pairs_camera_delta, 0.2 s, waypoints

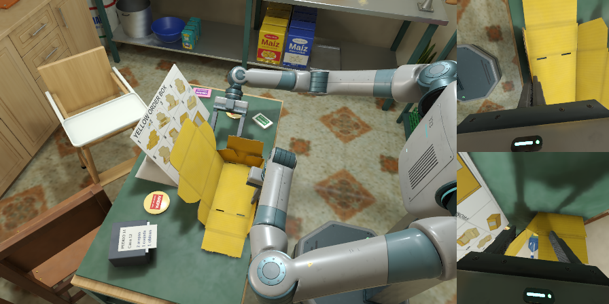R -18 -40 1177, -21 98 -3, 97 21 -13, 91. L 95 172 1079, -22 56 80, -95 -31 -4, 3. Base. Camera 1004, 2 -61 -79

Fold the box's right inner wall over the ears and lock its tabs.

R: position x=+16 y=-2 z=-11 rotation rx=-1.0 ry=-0.2 rz=+0.1 grip=-16 | L: position x=-3 y=+1 z=+3 rotation rx=-1.3 ry=+4.5 rz=-2.2 grip=-3 | base forward=+0 left=+0 turn_left=+0.0
